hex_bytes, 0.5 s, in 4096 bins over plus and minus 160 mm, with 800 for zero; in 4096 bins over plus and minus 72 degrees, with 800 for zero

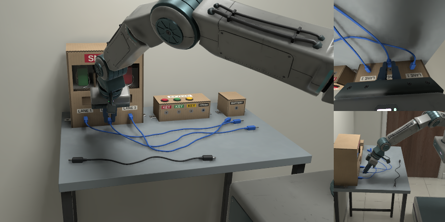R -169 398 1008, -12 87 48, -97 1 -26, 12. Camera 441, 1 34 94, 100 -3 0

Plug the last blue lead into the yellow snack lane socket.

7598048617FC7FD802FFF
